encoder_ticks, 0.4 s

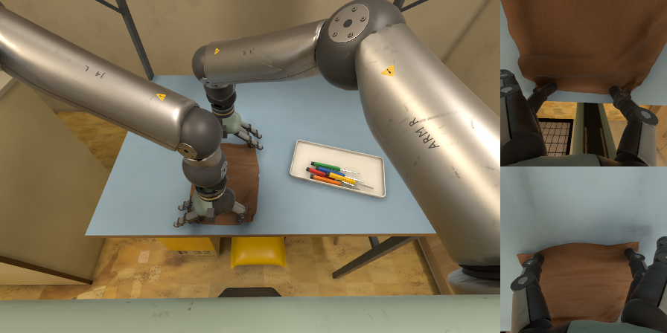R joints 103 -13 -129 61 -57 29 -104, 600 66 16, 3 0 -100, 3 -100 0, 126, tips 0 -73 144, 23 102 129, 0 72 146, -23 102 129. L joints 108 18 -119 130 -61 0 -75, 352 77 18, -1 0 -100, -3 -100 0, 82, tips 0 50 145, 23 -101 131, 0 -49 146, -23 -103 129. Torso joints 678. Base. Camera 126 0 574, 57 -1 -82, -1 -100 0
3223,1905,581,2741,1397,2375,868,126,0,-73,144,23,102,129,0,72,146,-23,102,129,3279,2258,693,3526,1350,2045,1194,82,0,50,145,23,-101,131,0,-49,146,-23,-103,129,678,0,0,2048

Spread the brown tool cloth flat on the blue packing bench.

3217,1901,576,2725,1395,2383,867,111,0,-70,146,23,102,129,0,68,147,-23,103,129,3275,2263,690,3527,1354,2041,1189,83,0,51,145,23,-103,129,0,-50,147,-23,-103,129,678,0,0,2048
